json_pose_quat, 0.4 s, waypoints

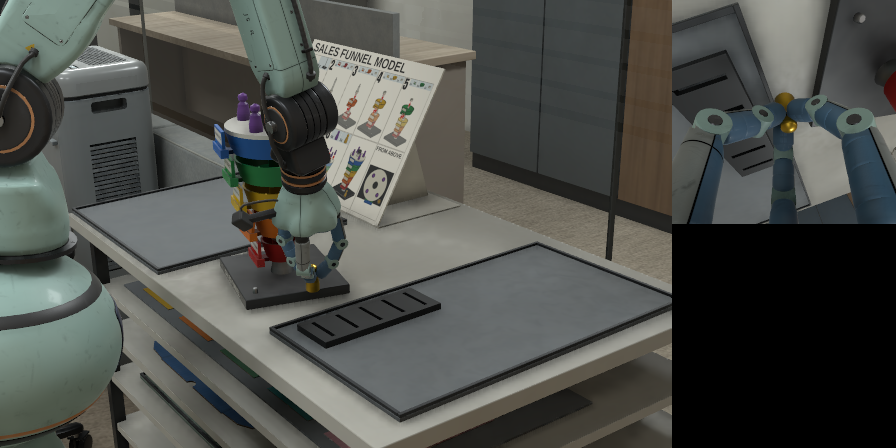R 329 -101 853, 16 22 -96, 66 70 27, 6, tips 0 -7 143, 10 5 145, -12 6 145. Base. Camera -327 -1188 1389, 51 79 -34, 83 -55 -3
{"arm": {"position": [0.329, -0.101, 0.853], "rotation": [0.036, 0.361, 0.922, 0.132], "gripper": 0.006, "thumb": [0.000, -0.007, 0.143], "index": [0.010, 0.005, 0.145], "middle": [-0.012, 0.006, 0.145]}, "base": [0.000, 0.000, 0.000]}

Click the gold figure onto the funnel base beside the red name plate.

{"arm": {"position": [0.296, -0.022, 0.849], "rotation": [0.014, 0.220, 0.964, 0.149], "gripper": 0.022, "thumb": [0.000, 0.012, 0.130], "index": [-0.022, -0.009, 0.119], "middle": [0.021, -0.009, 0.118]}}
